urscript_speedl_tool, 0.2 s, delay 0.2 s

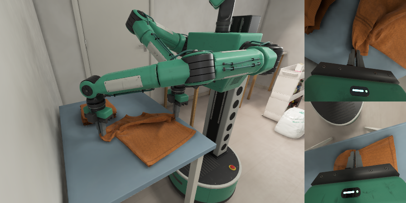R 121 391 648, 0 100 0, 43 0 -90, 4. L -213 403 517, 2 100 0, 91 -2 -42, 5. Base. Camera 433, 0 44 90, 100 0 0

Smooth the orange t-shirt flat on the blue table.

speedl(in_tool([0.001, 0.008, 0.014, 0.01, 0.00, 0.06]), a=5) # right
rq_move(255) # right
speedl(in_tool([-0.001, 0.000, 0.008, 0.01, -0.02, 0.03]), a=5) # left
rq_move(245) # left
set_base([0.000, 0.000, 0.00])
